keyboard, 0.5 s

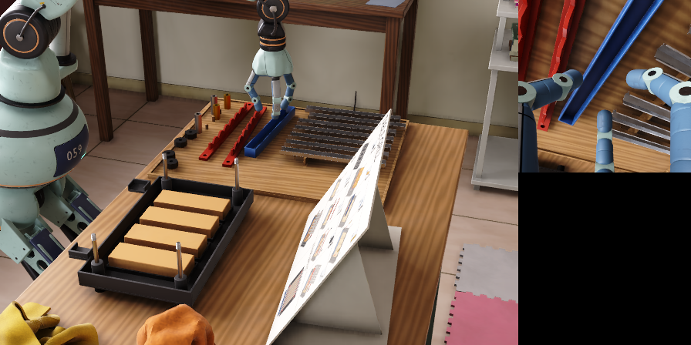R 27 722 1622, 0 100 -1, 93 0 -36, 51, tips 0 -33 146, 29 17 146, -29 17 147. Base. Camera 1585, 0 48 87, 100 1 0

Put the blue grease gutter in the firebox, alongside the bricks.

> d3 f8 w5 e1
